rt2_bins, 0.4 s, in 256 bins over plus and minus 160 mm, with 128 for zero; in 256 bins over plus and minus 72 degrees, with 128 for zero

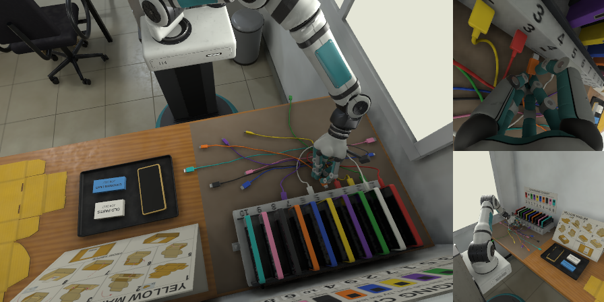R 634 400 847, 53 -31 -79, -41 -91 8, 1, tips 0 -10 150, 30 -9 143, 7 1 149, -2 9 151, -5 -1 150. Base. Camera 803 66 1599, -38 6 -92, 20 98 -2

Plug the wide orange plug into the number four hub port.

0 129 127 128 128 127 127 244 128 128 128 128 128 128 128 128 128 128 128 128 128 128 128 128 128 128
